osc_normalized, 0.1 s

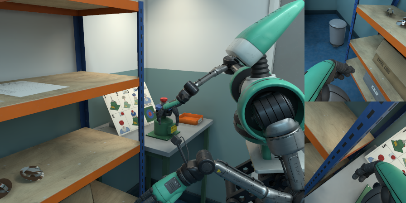R 451 -251 138, 5 -2 -100, 100 0 5, 77, tips 15 0 124, 24 90 126, 6 94 125, -10 40 66, -22 39 59. L 415 304 76, 53 -48 -71, -54 -83 16, 96, tips 15 12 123, 21 -106 124, 4 -106 125, -13 -107 122, -28 -104 102. Base. Camera 246 1010 569, 22 -95 -24, -97 -23 0

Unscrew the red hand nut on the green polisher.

[0.013, -0.073, 0.083, -0.016, -0.040, 0.000, -0.32, 0.000, -0.010, -0.001, 0.003, 0.015, 0.000, 0.000, -0.017, 0.000, 0.000, 0.000, 0.000, 0.000, 0.000, 0.000, 0.000, 0.000, 0.000, 0.000, 0.000, 0.000, -1.00, 0.000, 0.000, 0.000, 0.000, 0.000, 0.000, 0.000, 0.000, 0.000, 0.000, 0.000, 0.000, 0.000, 0.000, 0.000, 0.000, 0.000, 0.000]
